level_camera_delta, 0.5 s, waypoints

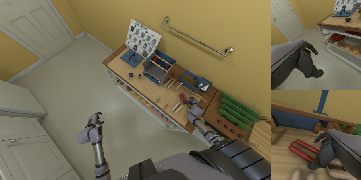R 526 894 227, -19 94 28, 86 2 51, 48, tips 15 3 124, 24 89 126, 5 44 74, -11 40 66, -27 37 59. L -291 809 56, 25 96 11, 45 -1 -89, 36, tips 15 -11 124, 24 -81 126, 5 -43 74, -11 -40 66, -27 -38 59. Base. Camera 935, 0 93 36, 100 0 0

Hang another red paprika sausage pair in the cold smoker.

R467515555500500500495t500502500i500497500m500500500r500500499l500500500 L500500500500500500499t500501500i500500500m500500499r500500499l500500500 B500500500
